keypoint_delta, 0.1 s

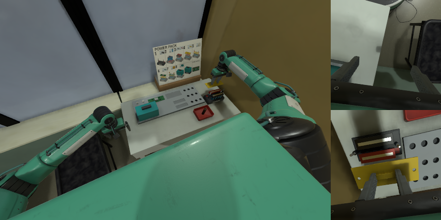R 384 594 652, 0 100 0, -95 0 -32, 39. L -284 649 260, 0 100 0, -91 0 -41, 110. Base. Camera 1495, 0 83 55, 100 0 0

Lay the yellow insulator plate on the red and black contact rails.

R521508501490500496508500502 L500500500500501500500500500 B500500500
